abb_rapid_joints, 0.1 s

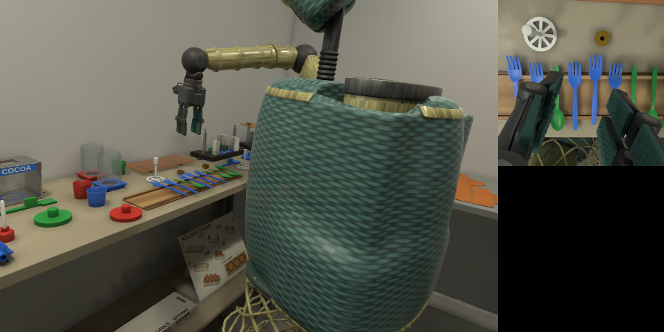R joints 121 25 80 117 -67 -81 87, 556 69 198, 7 0 -100, 3 -100 0, 46. Torso joints 539. Base. Camera -468 664 404, 73 -63 -26, -63 -77 10
MoveAbsJ [121.2,24.6,80.5,117.1,-66.7,-81.4,86.8], vmax, fine, tool0;
g_MoveTo 46.1;
Set_torso [539.2];
Set_base [0.0,0.0,0.0];

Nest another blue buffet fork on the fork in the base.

MoveAbsJ [119.4,20.4,82.0,119.7,-68.1,-78.6,83.8], vmax, fine, tool0;
